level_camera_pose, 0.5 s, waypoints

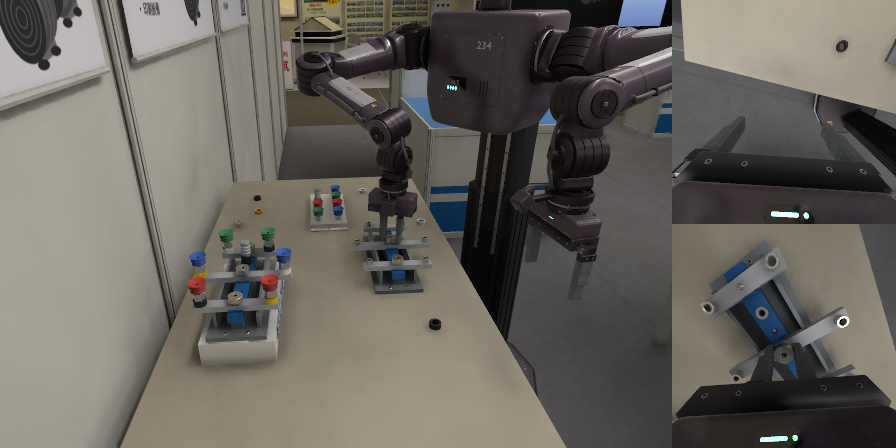R 128 535 1025, -1 100 0, 92 1 -40, 27. L 358 419 663, 0 100 0, -20 0 98, 110. Base. Camera 609, -1 44 90, 100 2 0
R532634506499600500592501460027 L589605416500600500480500598110 B500500500

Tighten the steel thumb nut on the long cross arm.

R532634506500600500578500438000
